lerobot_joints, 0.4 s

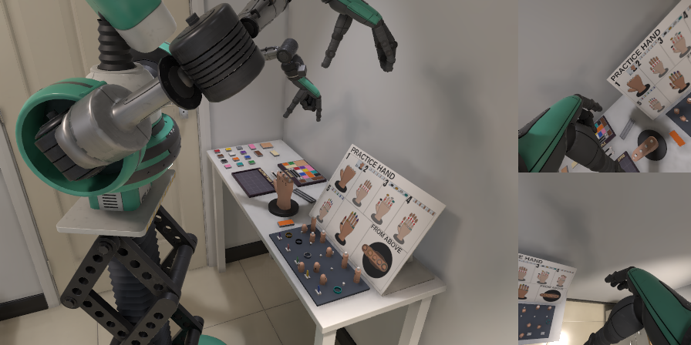R joints 123 16 -83 79 -96 95 -118, 491 14 630, 0 0 -100, 100 0 0, 96, tips 15 -12 123, 21 106 124, 4 106 125, -13 107 122, -28 104 102. L joints 21 81 -8 113 66 -88 39, 423 424 369, -21 2 -98, -93 -31 19, 72, tips 15 12 123, 15 -105 124, 6 -44 74, -10 -41 67, -21 -39 60. Torso joints 376. Base. Camera 336 -772 792, -4 88 -47, 100 5 1
{"right_j1.pos": 123.4, "right_j2.pos": 16.4, "right_j3.pos": -82.6, "right_j4.pos": 78.7, "right_j5.pos": -95.6, "right_j6.pos": 95.1, "right_j7.pos": -118.3, "right_grip.pos": 100, "right_thumb_x.pos": 14.9, "right_thumb_y.pos": -12.0, "right_thumb_z.pos": 123.1, "right_index_x.pos": 21.1, "right_index_y.pos": 105.6, "right_index_z.pos": 124.2, "right_middle_x.pos": 3.9, "right_middle_y.pos": 106.3, "right_middle_z.pos": 125.3, "right_ring_x.pos": -12.6, "right_ring_y.pos": 106.7, "right_ring_z.pos": 121.6, "right_little_x.pos": -28.2, "right_little_y.pos": 104.4, "right_little_z.pos": 102.2, "left_j1.pos": 20.8, "left_j2.pos": 80.5, "left_j3.pos": -7.7, "left_j4.pos": 113.0, "left_j5.pos": 66.0, "left_j6.pos": -87.9, "left_j7.pos": 39.1, "left_grip.pos": 75, "left_thumb_x.pos": 15.1, "left_thumb_y.pos": 12.3, "left_thumb_z.pos": 123.0, "left_index_x.pos": 15.4, "left_index_y.pos": -105.4, "left_index_z.pos": 123.8, "left_middle_x.pos": 6.0, "left_middle_y.pos": -43.8, "left_middle_z.pos": 74.2, "left_ring_x.pos": -9.7, "left_ring_y.pos": -40.5, "left_ring_z.pos": 66.6, "left_little_x.pos": -21.4, "left_little_y.pos": -39.4, "left_little_z.pos": 59.8, "t1.pos": 375.8, "forward.pos": 0.0, "left.pos": 0.0, "turn_left.pos": 0.0}

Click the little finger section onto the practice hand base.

{"right_j1.pos": 123.2, "right_j2.pos": 16.5, "right_j3.pos": -82.7, "right_j4.pos": 79.0, "right_j5.pos": -95.7, "right_j6.pos": 95.0, "right_j7.pos": -118.1, "right_grip.pos": 100, "right_thumb_x.pos": 14.9, "right_thumb_y.pos": -12.0, "right_thumb_z.pos": 123.1, "right_index_x.pos": 21.1, "right_index_y.pos": 105.6, "right_index_z.pos": 124.3, "right_middle_x.pos": 3.9, "right_middle_y.pos": 106.3, "right_middle_z.pos": 125.3, "right_ring_x.pos": -12.6, "right_ring_y.pos": 106.7, "right_ring_z.pos": 121.6, "right_little_x.pos": -28.2, "right_little_y.pos": 104.3, "right_little_z.pos": 102.2, "left_j1.pos": 22.8, "left_j2.pos": 61.8, "left_j3.pos": -23.0, "left_j4.pos": 124.1, "left_j5.pos": 38.6, "left_j6.pos": -91.4, "left_j7.pos": 56.9, "left_grip.pos": 75, "left_thumb_x.pos": 15.0, "left_thumb_y.pos": 12.0, "left_thumb_z.pos": 123.1, "left_index_x.pos": 15.3, "left_index_y.pos": -105.6, "left_index_z.pos": 124.2, "left_middle_x.pos": 6.3, "left_middle_y.pos": -43.4, "left_middle_z.pos": 74.7, "left_ring_x.pos": -9.8, "left_ring_y.pos": -40.6, "left_ring_z.pos": 66.5, "left_little_x.pos": -21.2, "left_little_y.pos": -39.5, "left_little_z.pos": 59.8, "t1.pos": 377.4, "forward.pos": 0.0, "left.pos": -0.1, "turn_left.pos": 0.0}
